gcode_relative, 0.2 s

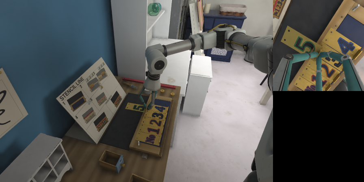R 481 -315 79, 12 1 -99, -98 -13 -12, 0, tips 0 -7 199, 4 4 199, -4 4 199. Base. Camera 257 343 716, 32 -73 -60, -92 -39 -2

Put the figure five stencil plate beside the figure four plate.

G91 G1 X-27.9 Y-36.1 Z-0.2 A0.0 B-0.1 C-0.6 S17.0
